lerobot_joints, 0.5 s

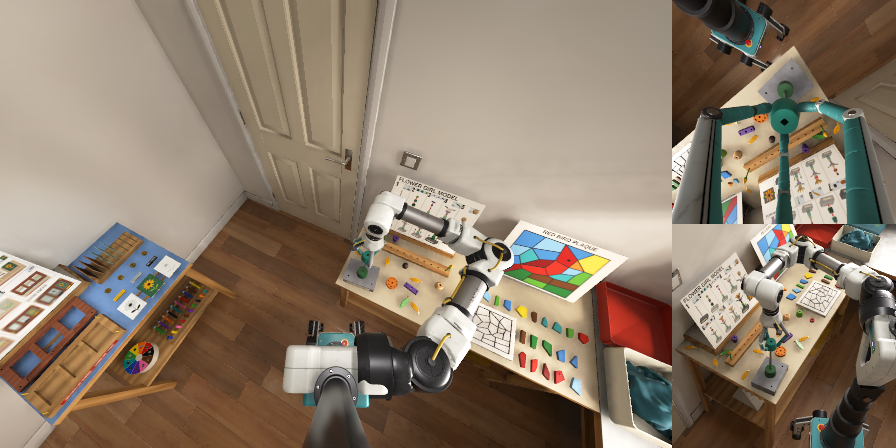R joints 84 47 -76 118 -90 100 -108, 394 -129 277, -2 0 -100, 100 -4 -2, 42, tips 0 -27 199, 25 14 198, -23 14 199. Torso joints 417. Base. Camera 52 -7 1155, 49 1 -87, 2 -100 0
{"j1.pos": 83.5, "j2.pos": 47.3, "j3.pos": -76.3, "j4.pos": 117.6, "j5.pos": -89.7, "j6.pos": 100.5, "j7.pos": -108.0, "grip.pos": 24, "thumb_x.pos": 0.0, "thumb_y.pos": -27.0, "thumb_z.pos": 198.8, "index_x.pos": 24.6, "index_y.pos": 14.4, "index_z.pos": 198.3, "middle_x.pos": -23.4, "middle_y.pos": 13.9, "middle_z.pos": 198.9, "t1.pos": 417.3, "forward.pos": 0.0, "left.pos": 0.0, "turn_left.pos": 0.0}

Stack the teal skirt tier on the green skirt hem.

{"j1.pos": 81.9, "j2.pos": 45.2, "j3.pos": -78.6, "j4.pos": 115.5, "j5.pos": -91.4, "j6.pos": 101.1, "j7.pos": -104.8, "grip.pos": 16, "thumb_x.pos": 0.0, "thumb_y.pos": -22.4, "thumb_z.pos": 197.8, "index_x.pos": 14.6, "index_y.pos": 10.5, "index_z.pos": 196.4, "middle_x.pos": -13.9, "middle_y.pos": 8.9, "middle_z.pos": 196.4, "t1.pos": 417.2, "forward.pos": -0.1, "left.pos": 0.1, "turn_left.pos": 0.0}
